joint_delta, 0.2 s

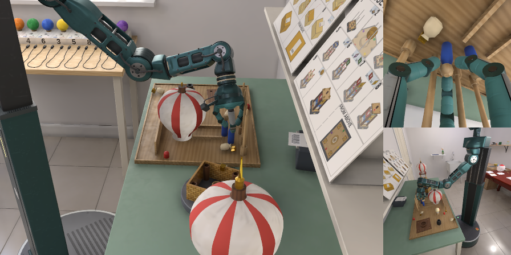R joints 39 40 70 -33 -94 -102, 477 -381 82, 19 0 -98, 50 86 10, 26, tips 0 -21 153, 19 11 153, -19 11 153. Torso joints 728. Base. Camera -291 -1294 838, 47 70 -54, 84 -55 1

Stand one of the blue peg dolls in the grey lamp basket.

R500500500500500500490t500506500i495497500m505497500 B500500500
